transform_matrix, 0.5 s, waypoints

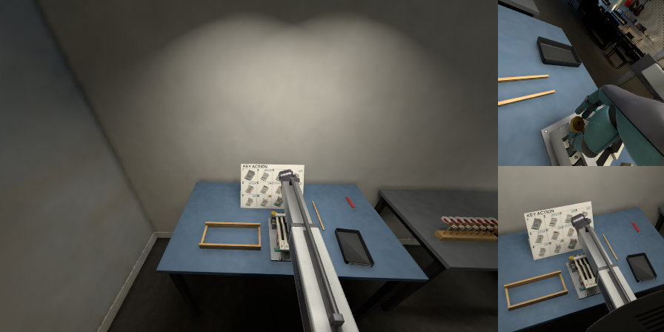R 698 -74 113, 7 4 -100, -85 -52 -8, 35, tips 15 23 122, 24 72 123, 6 73 123, -9 31 78, -18 32 70. Base. Camera 43 173 872, 83 2 -56, 3 -100 0
matrix: 0.524 -0.849 0.067 0.698 -0.852 -0.523 0.036 -0.074 0.004 -0.076 -0.997 0.113; gripper: 0.035; thumb: 0.015 0.023 0.122; index: 0.024 0.072 0.123; middle: 0.006 0.073 0.123; ring: -0.009 0.031 0.078; little: -0.018 0.032 0.070
base: 0.000 0.000 0.000

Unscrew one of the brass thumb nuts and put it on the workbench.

matrix: 0.521 -0.851 0.062 0.698 -0.853 -0.520 0.039 -0.074 0.000 -0.073 -0.997 0.113; gripper: 0.025; thumb: 0.015 0.028 0.122; index: 0.024 0.065 0.123; middle: 0.006 0.069 0.123; ring: -0.009 0.031 0.077; little: -0.018 0.033 0.070
